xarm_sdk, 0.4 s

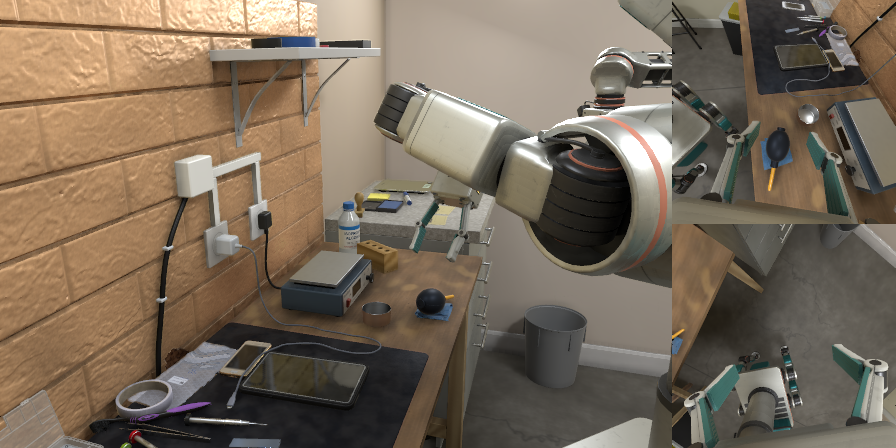R 486 -232 252, 0 0 -100, 0 -100 0, 144. L 526 206 153, -25 57 -78, 91 41 1, 80. Camera -417 860 560, 87 -39 -29, -42 -91 -3
right.set_servo_cartesian([486.3, -232.4, 251.7, -180.0, 0.1, 0.0])
right.set_gripper_position(849)
left.set_servo_cartesian([526.2, 205.7, 153.3, 179.6, -38.6, 114.2])
left.set_gripper_position(471)

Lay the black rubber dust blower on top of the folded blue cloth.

right.set_servo_cartesian([486.4, -232.3, 251.7, -180.0, 0.0, 0.0])
right.set_gripper_position(850)
left.set_servo_cartesian([526.2, 205.7, 163.1, 179.8, -38.9, 114.2])
